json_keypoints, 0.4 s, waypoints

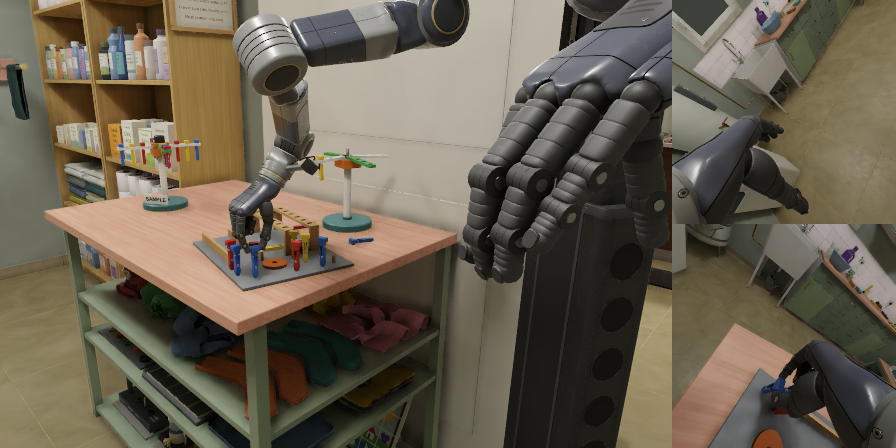R 390 -344 884, 0 0 -100, 93 36 0, 9, tips 15 28 124, 16 61 125, 6 44 72, -9 40 64, -22 39 58. L 284 406 1129, 0 0 -100, -100 0 0, 96, tips 15 12 123, 21 -106 124, 4 -106 125, -13 -107 122, -28 -104 102. Base. Camera 486 626 1215, -26 -92 -28, -96 27 0
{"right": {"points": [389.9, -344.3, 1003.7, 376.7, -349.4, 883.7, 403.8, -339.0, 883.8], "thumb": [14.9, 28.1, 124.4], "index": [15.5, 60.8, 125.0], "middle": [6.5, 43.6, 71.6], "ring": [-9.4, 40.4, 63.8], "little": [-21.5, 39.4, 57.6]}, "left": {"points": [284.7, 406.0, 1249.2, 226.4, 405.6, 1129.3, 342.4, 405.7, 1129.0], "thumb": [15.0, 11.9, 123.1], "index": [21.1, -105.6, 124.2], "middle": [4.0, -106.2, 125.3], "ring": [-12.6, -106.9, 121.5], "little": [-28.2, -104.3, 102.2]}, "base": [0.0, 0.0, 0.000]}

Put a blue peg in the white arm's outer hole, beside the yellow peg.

{"right": {"points": [381.9, -358.9, 1070.8, 372.5, -362.0, 950.8, 391.7, -356.4, 950.8], "thumb": [15.7, 35.2, 122.4], "index": [16.3, 54.7, 123.5], "middle": [6.5, 43.6, 67.4], "ring": [-9.7, 40.3, 59.7], "little": [-20.6, 39.9, 54.8]}, "left": {"points": [284.5, 406.0, 1249.2, 226.3, 405.7, 1129.3, 342.3, 405.8, 1129.1]}}
